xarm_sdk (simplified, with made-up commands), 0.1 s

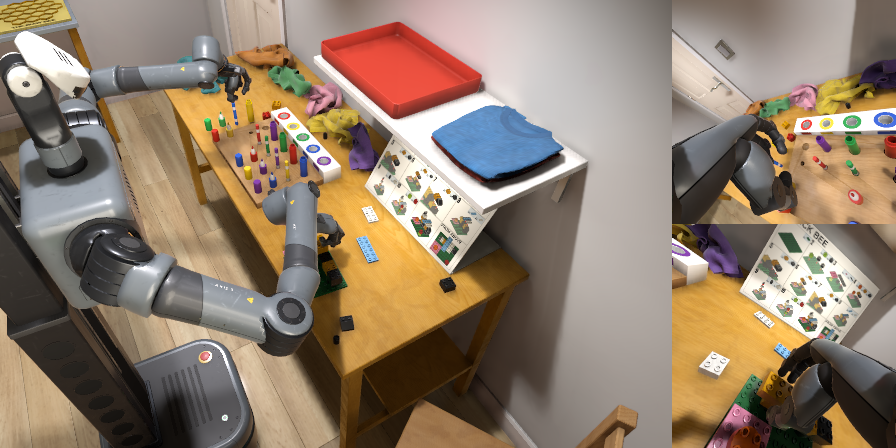R 534 -32 71, 0 2 -100, 100 -6 0, 44, tips 17 16 124, 26 77 125, 6 77 125, -13 40 66. L 497 499 234, -1 0 -100, -70 -72 1, 13, tips 17 -26 107, 26 -67 109, 6 -44 75, -13 -40 67. Base. Camera 194 -824 1045, 30 62 -72, 90 -43 1
right.set_servo_cartesian([534.3, -32.1, 70.6, -179.8, -1.2, 86.5])
right.set_gripper_position(391)
right.move_thumb(16.9, 16.4, 123.5)
right.move_index(26.3, 76.7, 124.7)
right.move_middle(5.6, 77.5, 124.9)
right.move_ring(-13.1, 40.0, 66.2)
left.set_servo_cartesian([496.8, 499.4, 234.1, 179.7, 0.2, -44.2])
left.set_gripper_position(112)
left.move_thumb(17.0, -26.0, 107.3)
left.move_index(25.8, -66.7, 108.8)
left.move_middle(5.6, -43.6, 74.6)
left.move_ring(-13.1, -40.3, 66.8)
base.move(0.0, 0.0, 0.0)

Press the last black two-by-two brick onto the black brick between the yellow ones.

right.set_servo_cartesian([534.0, -32.9, 75.5, -179.8, -1.2, 86.5])
right.set_gripper_position(393)
right.move_thumb(17.1, 16.5, 123.5)
right.move_index(26.6, 76.4, 124.7)
right.move_middle(5.6, 77.3, 124.4)
right.move_ring(-13.2, 40.1, 65.9)
left.set_servo_cartesian([496.8, 499.5, 234.0, 179.7, 0.2, -44.2])
left.set_gripper_position(111)
left.move_thumb(17.1, -26.2, 107.4)
left.move_index(25.4, -66.2, 108.7)
left.move_middle(5.6, -43.6, 74.2)
left.move_ring(-13.2, -40.4, 66.2)
